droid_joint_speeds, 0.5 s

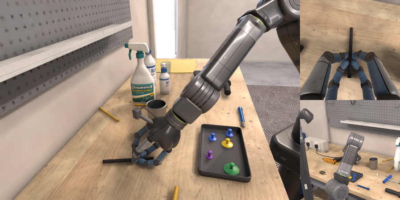R joints -120 -31 -125 108 101 -32 29, 606 -199 918, 57 -32 -76, -81 -36 -46, 14, tips 0 -19 146, 18 0 146, 4 11 143, -11 -4 143. Camera 781 216 1332, -42 -78 -46, -86 50 -6

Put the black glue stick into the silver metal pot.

[0.21, 0.05, 0.31, -0.15, 0.31, -0.33, -1.07, 1.00, 0.000, 0.000, 0.000, 0.000, 0.000, 0.000, 0.000, 0.000, 0.000, 0.000, 0.000, 0.000]
